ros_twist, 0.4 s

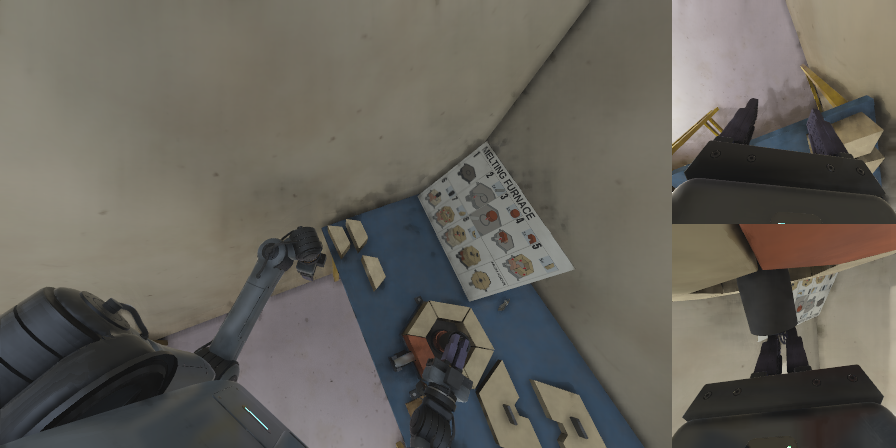R 390 -226 152, 99 5 -14, -5 100 0, 13. L 344 223 71, 0 0 -100, 94 34 0, 70. Base. Camera 209 35 878, 34 24 -91, 58 -81 0

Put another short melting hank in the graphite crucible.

right_twist: {linear: {x: 0.000, y: 0.000, z: -0.006}, angular: {x: 0.00, y: 0.00, z: 0.00}}
right_gripper: {position: 0.026}
left_twist: {linear: {x: 0.000, y: 0.000, z: 0.000}, angular: {x: 0.00, y: 0.00, z: 0.00}}
left_gripper: {position: 0.070}
cmd_vel: {linear: {x: 0.000, y: 0.000}, angular: {z: 0.000}}
